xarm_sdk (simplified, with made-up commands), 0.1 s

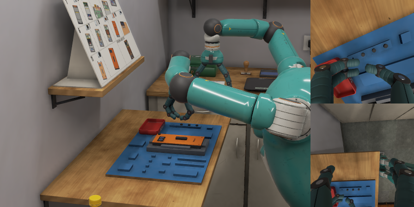R 377 -335 1030, 1 -1 -100, -100 0 -1, 126, tips 0 -75 146, 12 74 147, -12 74 147. L 473 -135 945, 4 -2 -100, -90 43 -5, 11, tips 0 14 129, 12 -13 130, -12 -13 130. Base. Camera 89 1681 1602, 24 -92 -30, -97 -25 -2
right.set_servo_cartesian([377.5, -335.2, 1030.3, -179.7, -0.5, -89.8])
right.set_gripper_position(850)
right.move_thumb(0.0, -74.9, 145.6)
right.move_index(11.5, 73.7, 146.7)
right.move_middle(-11.5, 73.7, 146.7)
left.set_servo_cartesian([472.7, -134.6, 944.9, -177.3, 0.3, -115.7])
left.set_gripper_position(71)
left.move_thumb(0.0, 14.4, 129.4)
left.move_index(11.5, -13.2, 130.2)
left.move_middle(-11.5, -13.3, 130.2)
base.move(0.0, 0.0, 0.0)

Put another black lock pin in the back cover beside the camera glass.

right.set_servo_cartesian([377.6, -335.1, 1030.2, -179.7, -0.5, -89.8])
right.move_index(11.5, 73.6, 146.8)
right.move_middle(-11.5, 73.6, 146.8)
left.set_servo_cartesian([470.6, -142.1, 933.1, -176.9, -0.1, -119.6])
left.set_gripper_position(77)
left.move_index(11.5, -14.1, 130.4)
left.move_middle(-11.5, -13.6, 130.4)
